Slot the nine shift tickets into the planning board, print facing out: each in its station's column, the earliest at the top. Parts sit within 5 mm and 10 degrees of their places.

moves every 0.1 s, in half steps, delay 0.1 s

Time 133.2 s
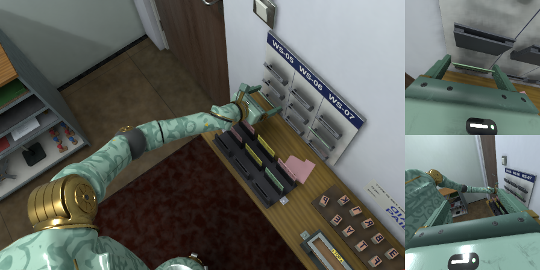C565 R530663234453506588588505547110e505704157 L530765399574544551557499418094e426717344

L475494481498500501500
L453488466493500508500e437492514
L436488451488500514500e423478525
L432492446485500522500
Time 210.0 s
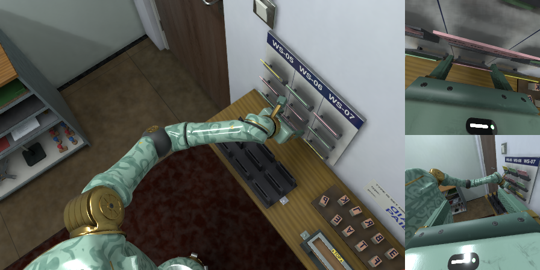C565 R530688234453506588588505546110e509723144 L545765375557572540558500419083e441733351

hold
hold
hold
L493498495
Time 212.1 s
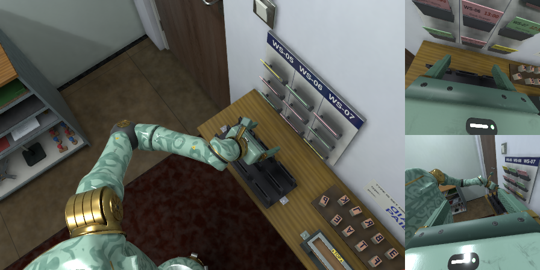C565 R530688234453506588588505546110e509723144 L523754360565561546558499419094e419731356

hold
hold
hold
hold
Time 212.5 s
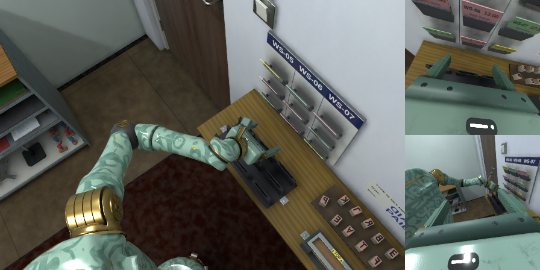C565 R530688234453506588588505546110e509723144 L523754360565561546558499419094e419731356

hold
hold
hold
hold
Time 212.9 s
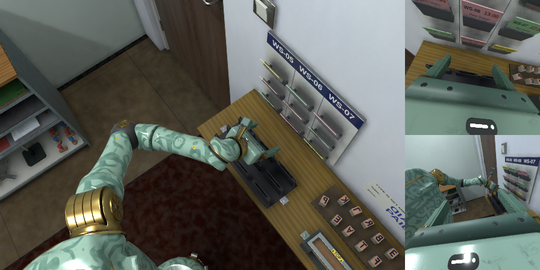C565 R530688234453506588588505546110e509723144 L523754360565561546558499419094e419731356

done
